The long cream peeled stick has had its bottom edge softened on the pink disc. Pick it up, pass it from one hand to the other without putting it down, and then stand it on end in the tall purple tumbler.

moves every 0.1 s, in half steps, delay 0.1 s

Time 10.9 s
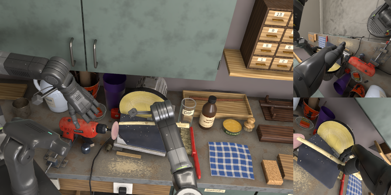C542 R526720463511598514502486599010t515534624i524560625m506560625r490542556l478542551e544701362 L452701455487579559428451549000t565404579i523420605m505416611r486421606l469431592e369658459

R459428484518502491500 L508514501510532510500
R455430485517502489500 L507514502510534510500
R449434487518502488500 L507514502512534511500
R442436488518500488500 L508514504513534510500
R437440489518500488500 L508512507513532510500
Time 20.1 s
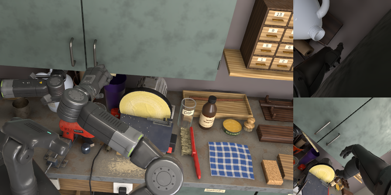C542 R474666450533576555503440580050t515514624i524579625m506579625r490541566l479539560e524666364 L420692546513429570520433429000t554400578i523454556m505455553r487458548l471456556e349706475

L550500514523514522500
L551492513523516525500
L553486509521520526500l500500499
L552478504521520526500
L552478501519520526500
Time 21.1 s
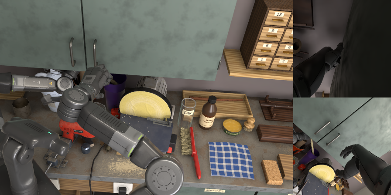C542 R474666450533576555504440580050t515514624i524579625m506579625r490541566l479539560e524666364 L450688547564429529514474405000t554400578i523454556m505455553r487458547l471456555e359697479

L561516479515514529500
L558518476517514530500e518492506
L557520472518514529500
L552520469517514527500
L552522466515514529500
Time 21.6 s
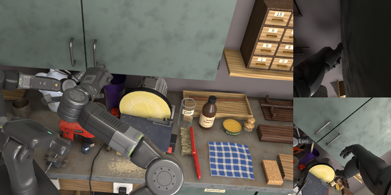C542 R474666450533576555504440580050t515514624i524579625m506579625r490541566l479539560e524666364 L466694541583445510507491401000t554400578i523454556m505455553r487458547l471456555e366694481

L548526464515514529500
L545530466514512527500
L536532471512510524500
L530530476510508522500
L523524481508506519500
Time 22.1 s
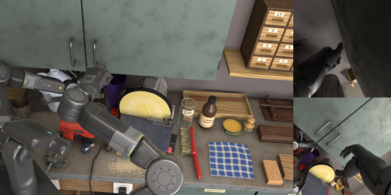C542 R474666450533576555504440580050t515514624i524579625m506579625r490541566l479539560e524666364 L478703533594466496497504400000t554400578i523454556m505455553r487458547l471456555e371691482

L519518485505504516500
L513510487503502510500
L508506491503502507500
L505502493
hold
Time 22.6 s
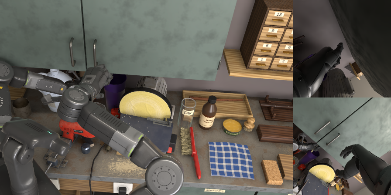C542 R474666450533576555504440580050t515514624i524579625m506579625r490541566l479539560e524666364 L482708530597477492493507401000t554400578i523454556m505455553r487458547l471456555e372689482

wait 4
L499494496
hold
hold
hold
Li500501501m500501502r500501502l500500502
L501494494t504501501i499499521m500500523r501502523l500498517
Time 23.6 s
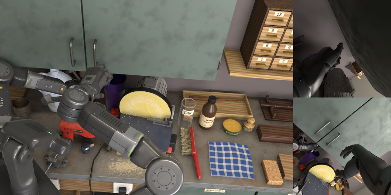C542 R474666450533576555504440580050t515514624i524579625m506579625r490541566l479539560e524666364 L482708530597477491493507401000t554400578i523454556m505455553r487458547l471456555e372689482

Lt507503501i499480543m500482548r501487546l499486530
Lt508503501i500468543m500465551r499465553l497476531
Lt506503501m500462533r499465534
Lr499477513
Li501492502m500488503r499489503l499495501
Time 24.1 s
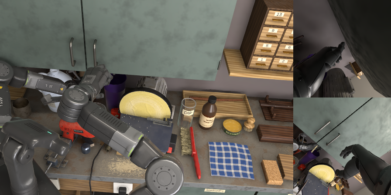C542 R474666450533576555504440580050t515514624i524579625m506579625r490541566l479539560e524666364 L482708530597477491493507401000t563404579i522428603m505428608r488433603l469436590e372689481

L499498498
L486502508498500501500
L470504517498498501500
L444498514497494500500i500499500
L426490503497490497500
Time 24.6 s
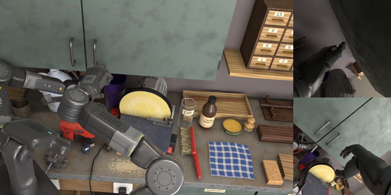C542 R475666450533576555504440580050t515514624i524579625m506579625r490541566l479539560e524666364 L479708532597477492493507400000t564404580i523420605m505416611r487422606l468432591e370690481

L415484484498490491500
L412482468498488488500
L426488462498490488500e401620459
L447494460497496490500e421674459
L460498460498498491500e449680456
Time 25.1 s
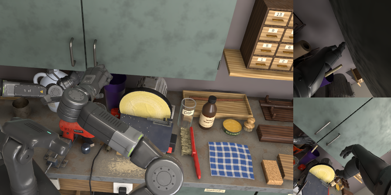C542 R474666449533576556503440580050t515514624i524579625m506579625r490541566l479539560e524666364 L458706529596470502504504400000t564404580i523420605m505416611r487422606l468431591e347706473

L459498461500498490500e465642451
L449498459500496490500e468600444
L441494452501496489500e466580435
L445494457501496489500
L458496467501496492500
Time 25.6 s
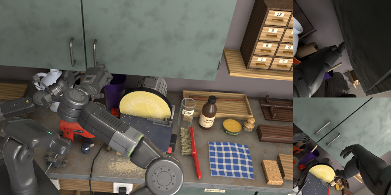C542 R474666450533576555504440580050t515514624i524579625m506579625r490541566l479539560e524666364 L446705519592462506507502400000t564404580i523420605m505416611r487422606l468431591e336739460

L477498480
L492498491
hold
hold
hold
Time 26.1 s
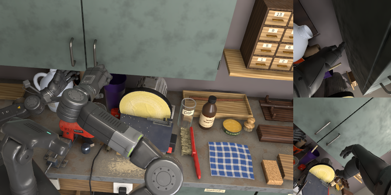C542 R474666449533576555503440580050t515514624i524579625m506579625r490541566l479539560e524666364 L440705515591459507509502400000t564404580i523420605m505416611r487422606l468431591e333744453

hold
hold
L504498499
L506500501
hold
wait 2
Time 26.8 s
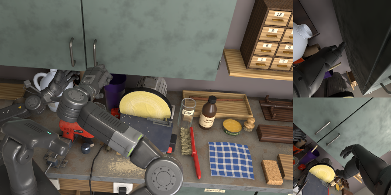C542 R474666449533576555503440580050t515514624i524579625m506579625r490541566l479539560e524666364 L440705515591459507509502400000t564404580i523420605m505416611r487422606l468431591e333744454

hold
hold
hold
hold
hold
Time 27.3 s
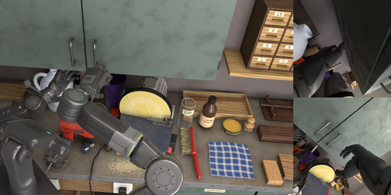C542 R474666449533576555503440580050t515514624i524579625m506579625r490541566l479539560e524666364 L440705515591459507509502400000t564404580i523420605m505416611r487422606l468431591e333744454

hold
hold
hold
hold
hold
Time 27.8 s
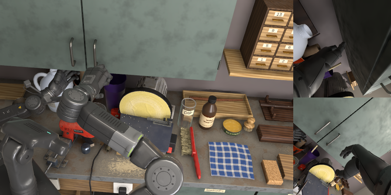C542 R474666449533576555503440580050t515514624i524579625m506579625r490541566l479539560e524666364 L440705515591459507509502400000t564404580i523420605m505416611r487422606l468431591e333744454

done
